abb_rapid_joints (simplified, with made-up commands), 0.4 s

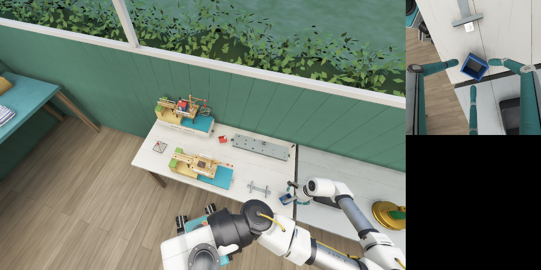R joints 78 142 -108 117 -93 63 -124, 47 -572 75, 0 1 -100, 14 -99 -1, 75, tips 0 -44 200, 38 22 199, -38 22 199. Torso joints 390. Base. Camera 50 -32 1099, 49 -15 -86, -31 -95 -1
MoveAbsJ [78.2,141.7,-107.5,117.4,-92.6,62.6,-123.5], v10, fine, tool0;
g_MoveTo 75.0;
Set_thumb [0.0,-44.0,199.6];
Set_index [38.2,21.9,199.3];
Set_middle [-38.0,21.7,199.4];
Set_torso [390.1];
Set_base [0.0,0.0,0.0];

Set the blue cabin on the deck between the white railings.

MoveAbsJ [78.0,140.9,-108.5,116.9,-92.9,61.5,-123.2], v10, fine, tool0;
g_MoveTo 75.5;
Set_thumb [0.0,-44.2,199.6];
Set_index [38.2,22.6,199.4];
Set_middle [-38.3,21.8,199.4];
